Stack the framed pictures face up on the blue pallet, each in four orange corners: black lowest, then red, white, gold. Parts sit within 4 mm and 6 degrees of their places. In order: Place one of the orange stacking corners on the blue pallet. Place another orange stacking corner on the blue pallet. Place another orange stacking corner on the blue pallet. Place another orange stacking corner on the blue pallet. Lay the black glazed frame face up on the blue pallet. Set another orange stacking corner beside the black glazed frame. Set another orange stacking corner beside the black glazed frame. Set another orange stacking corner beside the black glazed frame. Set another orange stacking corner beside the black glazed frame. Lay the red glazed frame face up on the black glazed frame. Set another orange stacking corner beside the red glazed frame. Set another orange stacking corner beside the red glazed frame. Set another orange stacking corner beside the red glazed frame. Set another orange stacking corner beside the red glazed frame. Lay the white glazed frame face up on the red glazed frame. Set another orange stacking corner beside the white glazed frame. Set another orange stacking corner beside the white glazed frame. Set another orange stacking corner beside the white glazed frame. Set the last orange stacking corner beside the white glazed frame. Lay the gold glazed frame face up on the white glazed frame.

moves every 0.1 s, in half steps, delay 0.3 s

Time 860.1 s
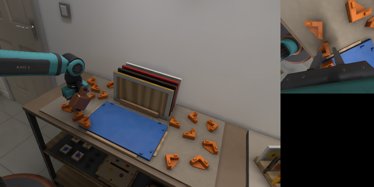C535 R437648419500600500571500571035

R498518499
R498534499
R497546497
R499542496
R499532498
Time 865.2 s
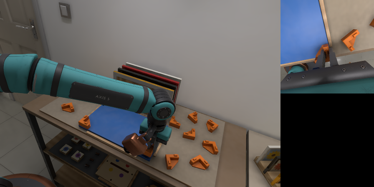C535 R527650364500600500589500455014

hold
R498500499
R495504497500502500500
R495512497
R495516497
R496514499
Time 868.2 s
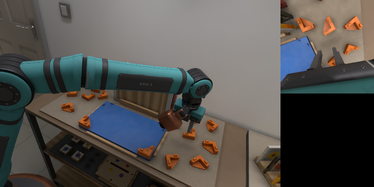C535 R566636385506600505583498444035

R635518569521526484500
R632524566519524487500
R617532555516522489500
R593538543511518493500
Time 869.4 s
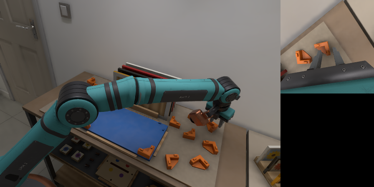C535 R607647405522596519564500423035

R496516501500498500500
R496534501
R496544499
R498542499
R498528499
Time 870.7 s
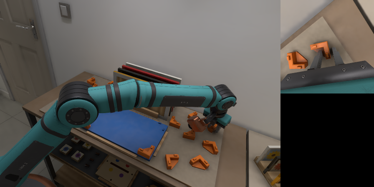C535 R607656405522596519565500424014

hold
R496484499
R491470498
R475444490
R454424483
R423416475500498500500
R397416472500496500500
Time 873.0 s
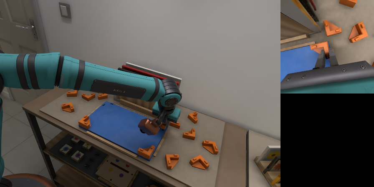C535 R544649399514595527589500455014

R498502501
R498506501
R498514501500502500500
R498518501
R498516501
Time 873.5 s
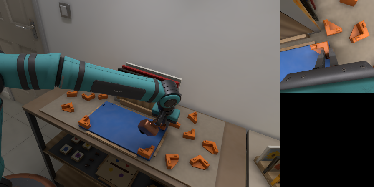C535 R544650399514595527589500455014

R498512501
hold
hold
R498500499500500500515
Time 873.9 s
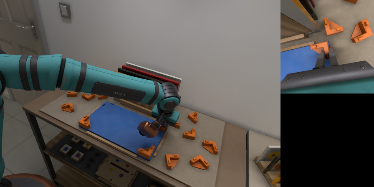C535 R544653400514595526589500454014

hold
hold
hold
hold
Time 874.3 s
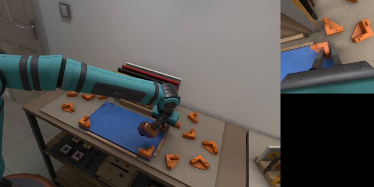C535 R544654400514596526589500454029

R500488500
R498476501
R494454502499496498500
R485432504499492498500
R466414513498484494500
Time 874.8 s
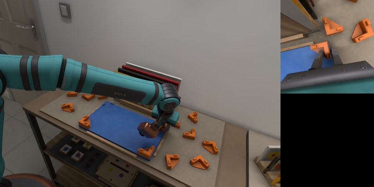C535 R544652400514596526589500454029

R444404523496476493540
R416408535494466491540
R395420541492458492540
R378438548487454491523
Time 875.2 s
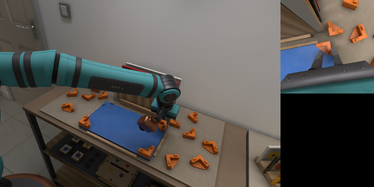C535 R541643401514595526591498459029

R371452552486452493500
R366464555484452494500
R362476556484450496500
R362484556484450496500
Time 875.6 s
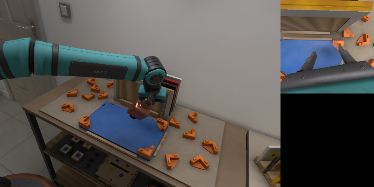C535 R525630408513596524598492481073

R360490559485450498500
R361496561484452500500
R363502562484452500500
R364510564484450500500
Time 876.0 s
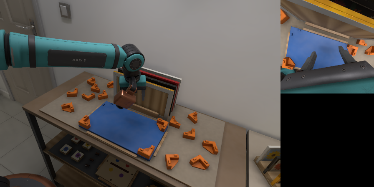C535 R503627417510598518599488510073

R366516565486450502500
R369524569486450504500
R372530572486450504500
R377540575486450504500
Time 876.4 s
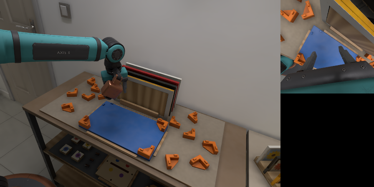C535 R478628429506599510591491541073

R384548577489450505500
R395556578491452505500
R408564575493456504500
R429564565497464503500
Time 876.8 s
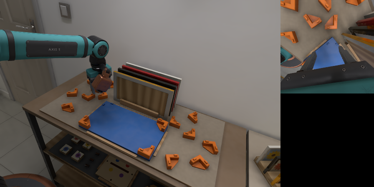C535 R458634441503600503576496565073

R449558549499474502500
R471544529501484502500
R487528514
hold
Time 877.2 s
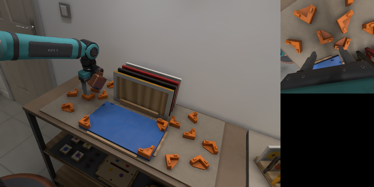C535 R446643451501600500561500579073

R498504501
hold
hold
R499498498
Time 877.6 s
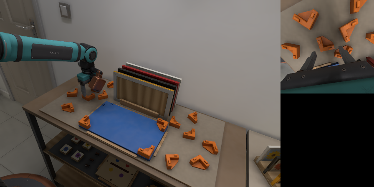C535 R444648454500600500557500582073

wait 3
R499498498
hold
hold
R499506498
R499518498
R499536496
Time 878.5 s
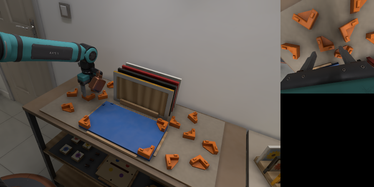C535 R444649454500600500557500582073

R499546496
R499542498
R499530498
hold
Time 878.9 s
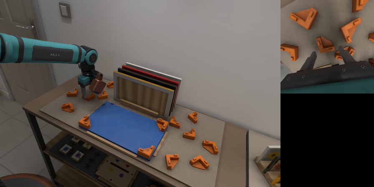C535 R444653453500600500557500582073

hold
hold
R498498499500500500460
R498498501500500500460
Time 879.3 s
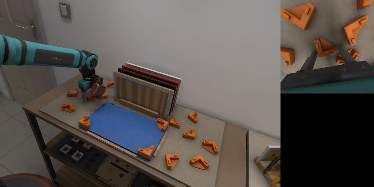C535 R444657453500600500557500582073

R498498501500500500460
R500498500500500500490
R499498498500500500490
R499498498500500500490
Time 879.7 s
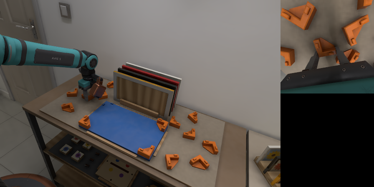C535 R444657453500600500557500582053

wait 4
R498490499
R497482497500498500500
R494466491500490500500
R490456486500482500500
R484450478500470500500
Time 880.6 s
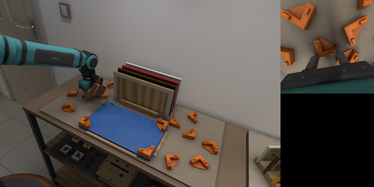C535 R444657453500600500557500582053

R480448472500462500500
R480452470500454500500
R480458470500452500500
R482464474500450500500
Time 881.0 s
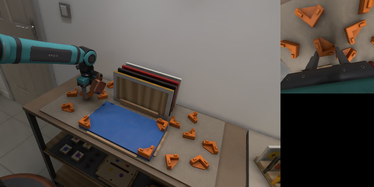C535 R442650450500600500545500589053

R485468475500448500500
R487468476500448500500
R488468478502448499500
R488468478502450499500
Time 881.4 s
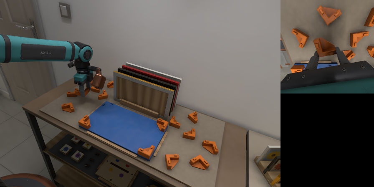C535 R439644446500600500518500598053

R490470480500450500500
R492468479500450500500
R492468479500448500500
R494468479500448500500
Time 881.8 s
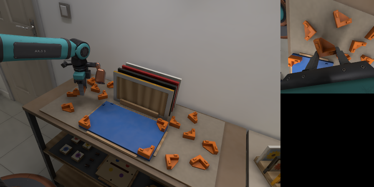C535 R437639443500600500489500599053

R495468481500448500500
R499466482500448500500
R501466481500450500500
R503466481500450500500
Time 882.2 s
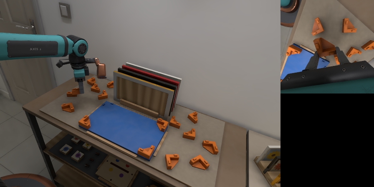C535 R436634440500600500461500592053

R505468482500450500500
R510470485500448500500
R517472485500448500500
R522476488500448500500
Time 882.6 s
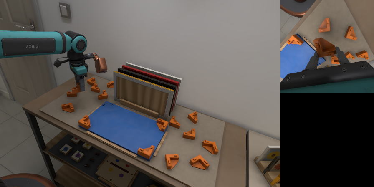C535 R437629437500600500439500579053

R526480491500450500500
R529488494500450500500
R532494495500450500500
R533500499500448500500
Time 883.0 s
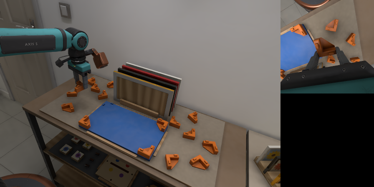C535 R440625435500600500418500558053

R532504502500448500500
R532508502500448500500
R530510502500448500500
R530514502500448500500
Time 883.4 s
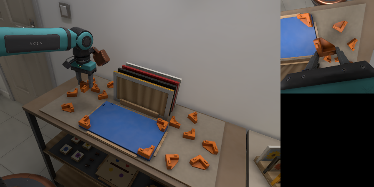C535 R446625435500600500404500528053

R528516505500450500500
R528520505502450499500
R526520505502450499500
R524522504500448500500
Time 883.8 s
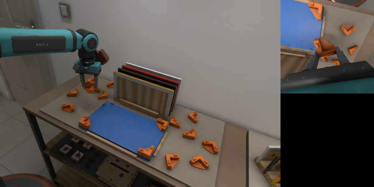C535 R451627436500600500400500499053

R524522506500448500500
R522524506500448500500
R522522504500450500500
R522524504500450500500
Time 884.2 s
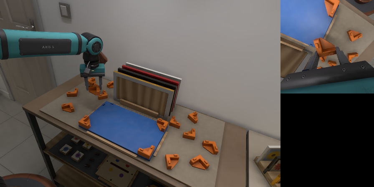C535 R455631437500600500405500470053

R522524504500450500500
R522528506500448500500
R522530506500448500500
R524534506499448498500
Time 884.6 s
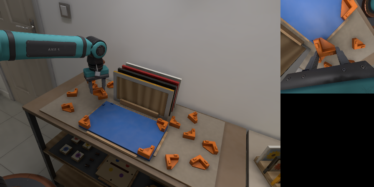C535 R459635438500600500417500444053

R525538508499450498500
R525542508502454499500
R521542507500460500500
R516538504500470500500
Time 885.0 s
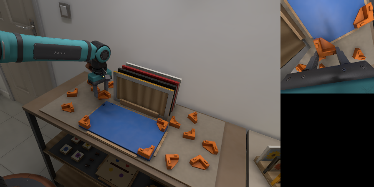C535 R463641439500600500437500422053

R509534502500482500500
R504526499500490500500
R499518498
R498508499
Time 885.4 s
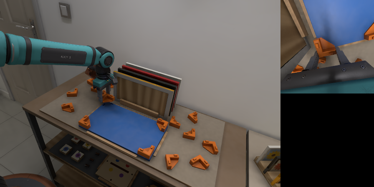C535 R466647440500600500452500412053

hold
hold
hold
R498502501
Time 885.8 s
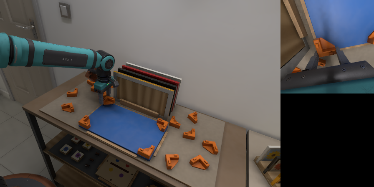C535 R466651440500600500455500411053

R498506501
R496514501
R496516499
R498516499
R498512499
hold
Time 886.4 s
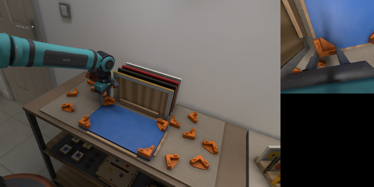C535 R466652440500600500455500411053

hold
hold
hold
R498500499500500500515
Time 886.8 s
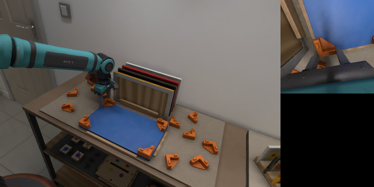C535 R466654440500600500455500411053

hold
hold
hold
R500496500
R500486500
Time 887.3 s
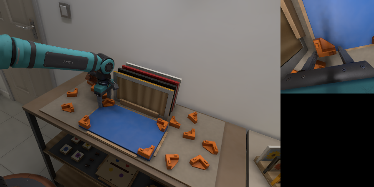C535 R466655440500600500455500411068

R499472498
R500444494
R503418489
R516392481
R528380474500500500465
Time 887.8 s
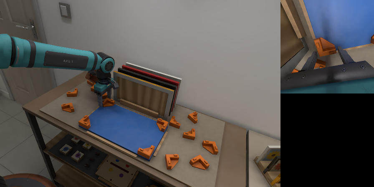C535 R466652440500600500455500411068

R545372469
R561372471
R575374478
R587382485
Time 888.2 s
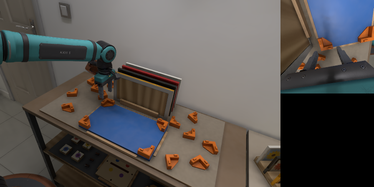C535 R470633437500600500455500411040

R598390494
R607400504
R617416518
R624434529
